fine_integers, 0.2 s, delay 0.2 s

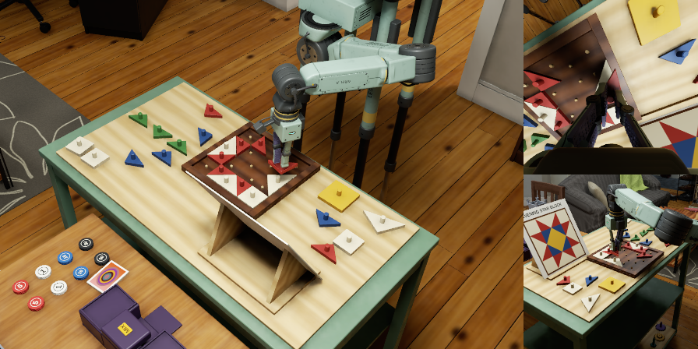R 592 181 939, 1 1 -100, 44 90 1, 11. Base. Camera 1541 945 2038, -54 -48 -69, -68 73 3
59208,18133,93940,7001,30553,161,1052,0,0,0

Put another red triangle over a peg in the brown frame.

52795,12283,92045,4291,31128,-18,725,-12,1,1
